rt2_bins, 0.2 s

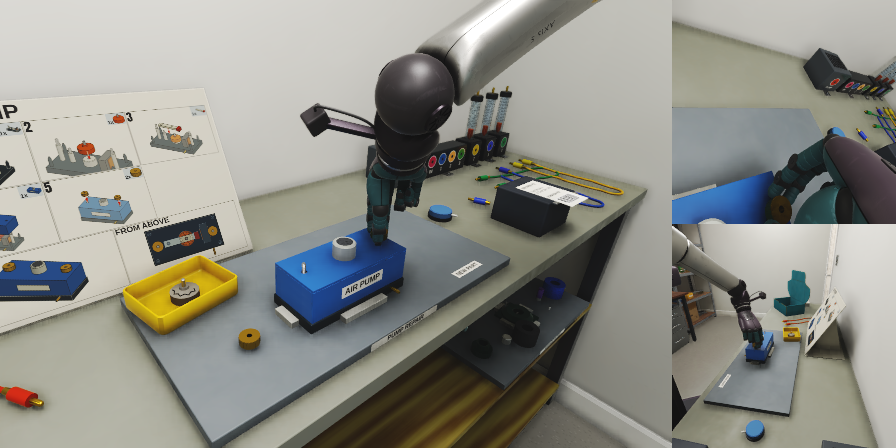R 521 156 98, 0 1 -100, 85 -53 0, 18, tips 15 27 124, 24 59 126, 6 62 125, -10 42 61, -21 40 55. Camera 72 455 369, 80 -41 -45, -43 -90 5

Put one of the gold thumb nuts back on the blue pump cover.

0 128 128 128 128 128 43 248 128 128 128 128 128 128 128 128 128 128 128 128 128 128 128
